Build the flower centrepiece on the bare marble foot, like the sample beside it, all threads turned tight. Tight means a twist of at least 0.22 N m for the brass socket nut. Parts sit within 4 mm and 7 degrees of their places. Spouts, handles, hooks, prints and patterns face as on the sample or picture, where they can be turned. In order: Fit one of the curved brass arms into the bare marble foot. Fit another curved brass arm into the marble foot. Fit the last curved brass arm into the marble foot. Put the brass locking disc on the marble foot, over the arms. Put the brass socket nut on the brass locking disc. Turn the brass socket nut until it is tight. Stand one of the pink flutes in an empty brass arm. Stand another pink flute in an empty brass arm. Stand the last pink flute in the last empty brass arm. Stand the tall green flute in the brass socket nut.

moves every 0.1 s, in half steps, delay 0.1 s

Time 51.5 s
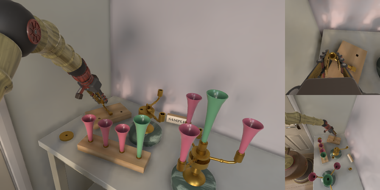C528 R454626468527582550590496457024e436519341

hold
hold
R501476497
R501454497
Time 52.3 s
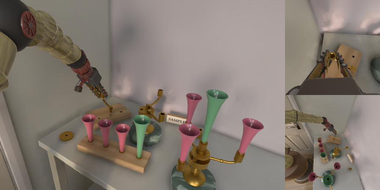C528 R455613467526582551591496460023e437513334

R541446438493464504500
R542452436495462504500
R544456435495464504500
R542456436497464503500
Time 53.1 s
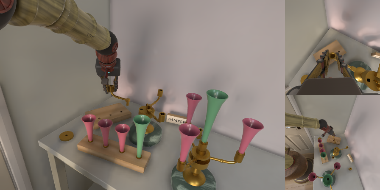C528 R471595443497585553600499508023e444502312

R542456436505464503500
R540458436505464503500
R538478441505468503500
R533500453507474502500
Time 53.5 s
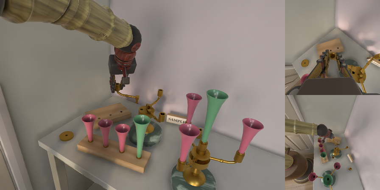C528 R479586430481583553594500534023e446501304

R520522472504484501500
R506530487
R500522494
hold
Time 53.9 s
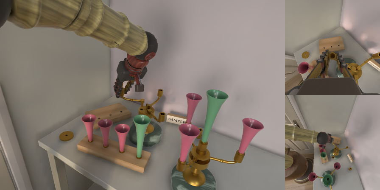C528 R484590424473581552589500545023e449502304

hold
hold
hold
R500498500
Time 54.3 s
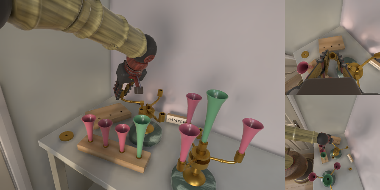C528 R483591423474581552589500545023e449502304

R500502500
R499506498
R501508497
R501508497
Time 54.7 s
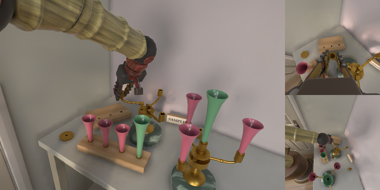C528 R483592424474581552589500545023e449502304

R501508497
R501508496
R501508496
R501508497
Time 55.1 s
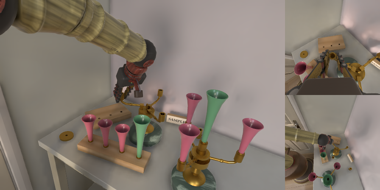C528 R483595424474581552589500545023e449502305

R501508497
R501508497
R501506497
R501504497
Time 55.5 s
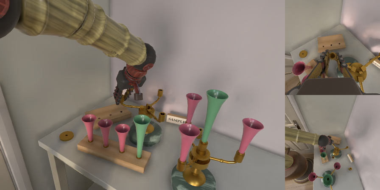C528 R483597424474581552589500545023e450503306

hold
hold
hold
R501498496500500500513
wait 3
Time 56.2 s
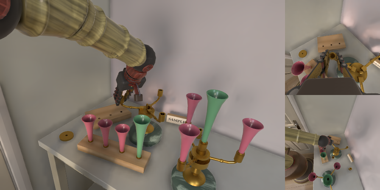C528 R483598424474581552589500546023e450503306

hold
hold
R499496498
hold
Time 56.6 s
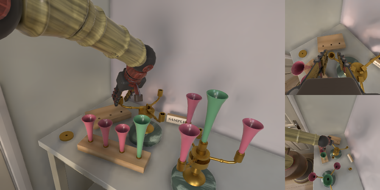C528 R483598424474581552589500545037e450503306

hold
R501496497
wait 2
R509474482500500500539
R510450467
R487440460496496495500
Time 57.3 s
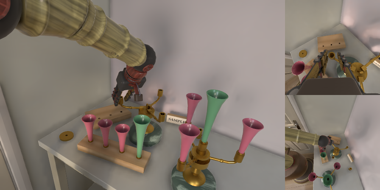C528 R484597423474581552589500545037e450503305

R454448463489494491500
R420472476483492487500
R399492487480490483500
R390516492477488482500
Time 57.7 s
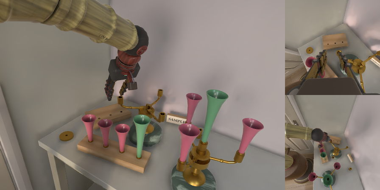C528 R476587416477586546587498548047e443499297

R394530491478488484500
R402548490478488484500
R410560490479488486500
R417570490477488487500
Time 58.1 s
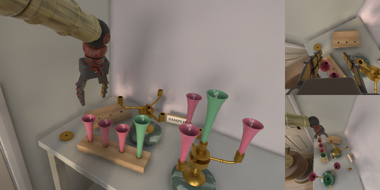C528 R453594415486594530583495556075e439499298

R423576490477488489500
R425580491477488489500
R430580492480488490500
R437578493482490491500
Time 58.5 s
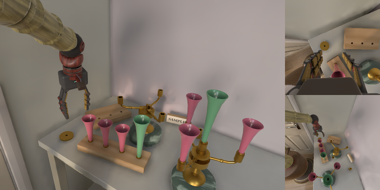C528 R436610414494599512577497563076e437501309

R449572492485492492500
R468558492490494495500
R485540494
R497518497
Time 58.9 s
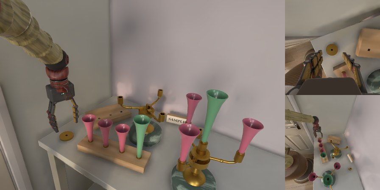C528 R425626413501600500573499568076e433506322

R501502497501500502500
hold
R499496498
hold
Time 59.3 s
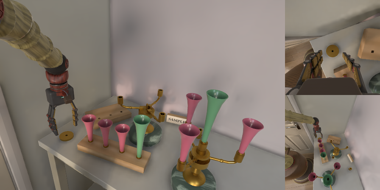C528 R425629413500600500573500568076e432507323

hold
R499512498
R499526498
R499536498
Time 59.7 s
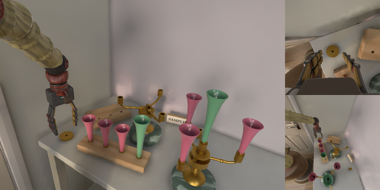C528 R425630413500600500573500568076e432507324

R500534500
R499530498
R499522498
R501510496
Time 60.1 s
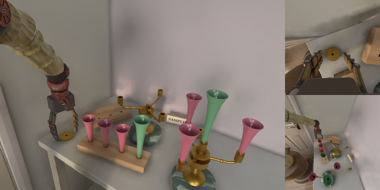C528 R424638413500600500573500568076e432510327

hold
R501496497
hold
hold
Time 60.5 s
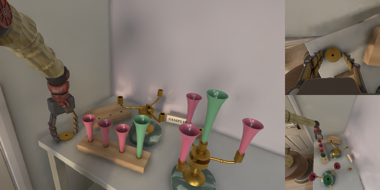C528 R424639413500600500573500568076e432510328

hold
R501496497500500500460
R501496497500500500460
R499496498500500500460
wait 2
R501498497502500499460
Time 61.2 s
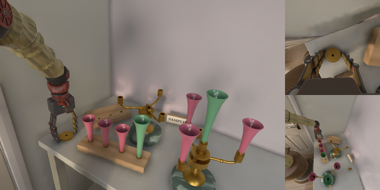C528 R424639413500600500573500568068e432510328

R501498497502500499460
R501498497500500500490
R501498497500500500490
R501498497500500500490
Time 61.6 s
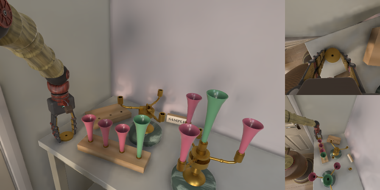C528 R424639413500600500573500568058e432510328

hold
hold
hold
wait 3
R499474498
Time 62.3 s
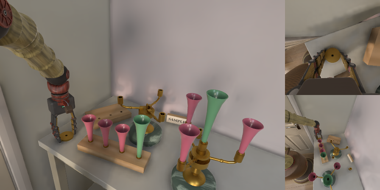C528 R424639413500600500573500568058e432510328

R502448499
R515418501502498499500
R530404501500496500500
R543396503500494500500
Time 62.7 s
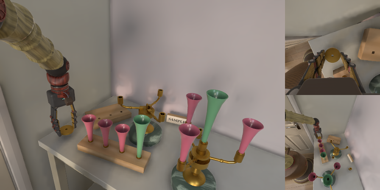C528 R427625413500600500572500570058e433506322

R552400506500494500500
R557402507500492500500
R559404508500492500500
R566408508499492498500
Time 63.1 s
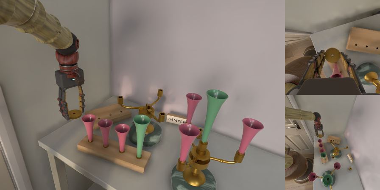C528 R437608415500600501568500573058e436503317

R574416507499492498500
R583428509499492498500
R592438510500492500500
R598452510500492500500
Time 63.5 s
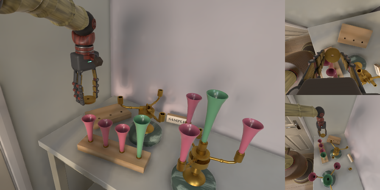C528 R456590417500600500564500577058e441500316

R604466510501492497500
R607480511501492497500
R609488510501492497500
R609494510499494498500
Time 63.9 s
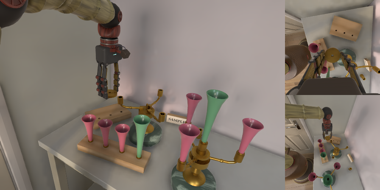C528 R478586419500600500559500581058e447502321

R609498510501494497500
R609498510501492497500
R606500509501492497500
R591514508502494499500
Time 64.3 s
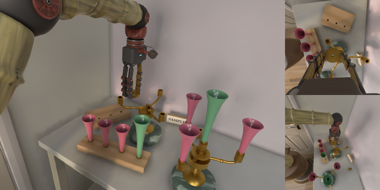C528 R501586422500600500554500584058e456506328

R571532506502496499500
R541538503
R515534499
R501518497499500498500
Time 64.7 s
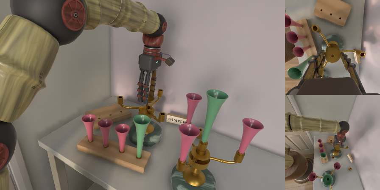C528 R511593423500600500553500585058e461509331

R499504496
hold
hold
R501498496
R501502496
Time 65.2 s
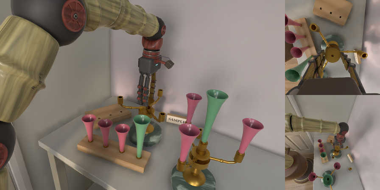C528 R511594423501600500553500585058e462509332

R501506497
R501506497
R501506497
R501506497
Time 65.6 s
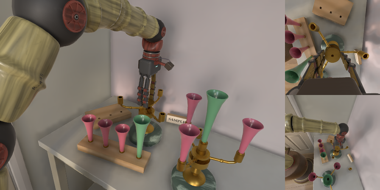C528 R511596423501600500553500585058e462509332

R501506497
R501506496
R501506496
R499506498
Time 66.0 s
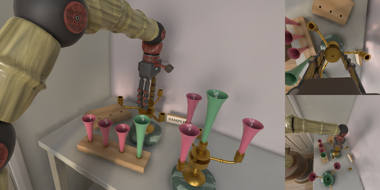C528 R511599423501600500553500585058e462510332

R499506498
R501506497
R501504497
hold
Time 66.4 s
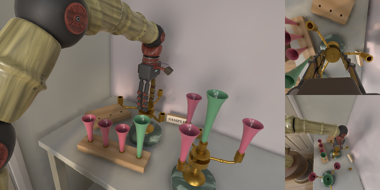C528 R511601423501600500553500585058e462510333

hold
R499500496500500500510
hold
hold
hold
